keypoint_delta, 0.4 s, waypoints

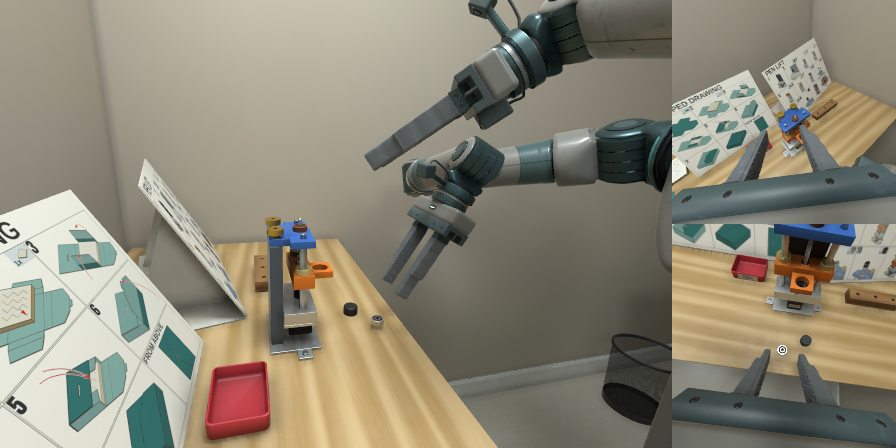R 122 271 556, -49 86 -12, -25 0 97, 50. L 63 35 458, -76 61 21, 29 3 96, 58. Base. Camera 358, 1 28 96, 100 -4 0

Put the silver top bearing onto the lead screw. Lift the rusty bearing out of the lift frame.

R496510497502501499502501499 L385539589529551440572555461 B500500500
